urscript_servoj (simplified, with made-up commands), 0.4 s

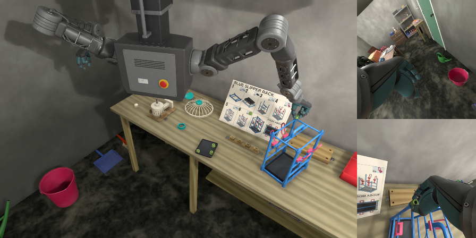R joints 30 138 -93 119 23 -14 118, 134 -714 296, 0 1 -100, 47 -88 -1, 11, tips 15 35 124, 23 62 125, 6 60 124, -10 43 56. L joints 43 144 -54 140 108 -101 166, 113 522 453, -1 1 -100, 95 -30 -1, 26, tips 15 -26 124, 24 -68 126, 6 -67 125, -10 -40 66. Torso joints 515. Base. Camera -968 -420 1078, 74 25 -63, 29 -96 -3
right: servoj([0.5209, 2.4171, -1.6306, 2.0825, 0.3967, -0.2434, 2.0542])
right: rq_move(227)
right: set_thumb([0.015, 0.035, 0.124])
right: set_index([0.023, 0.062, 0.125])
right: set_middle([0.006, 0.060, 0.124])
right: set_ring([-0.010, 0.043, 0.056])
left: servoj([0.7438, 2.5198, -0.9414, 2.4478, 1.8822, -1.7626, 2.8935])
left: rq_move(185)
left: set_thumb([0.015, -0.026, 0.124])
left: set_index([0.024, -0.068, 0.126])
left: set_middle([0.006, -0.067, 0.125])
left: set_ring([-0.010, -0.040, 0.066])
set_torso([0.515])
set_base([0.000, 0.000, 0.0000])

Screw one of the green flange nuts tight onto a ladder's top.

right: servoj([0.2351, 2.3353, -1.3039, 2.0844, 1.1243, -0.7651, 2.3408])
right: rq_move(255)
right: set_thumb([0.016, 0.044, 0.121])
right: set_index([0.022, 0.056, 0.123])
right: set_middle([0.006, 0.057, 0.123])
left: servoj([0.7447, 2.5206, -0.9415, 2.4481, 1.8830, -1.7626, 2.8928])
left: rq_move(184)
left: set_thumb([0.015, -0.025, 0.124])
left: set_middle([0.006, -0.068, 0.125])
left: set_ring([-0.010, -0.041, 0.065])
set_base([0.000, 0.000, -0.0001])
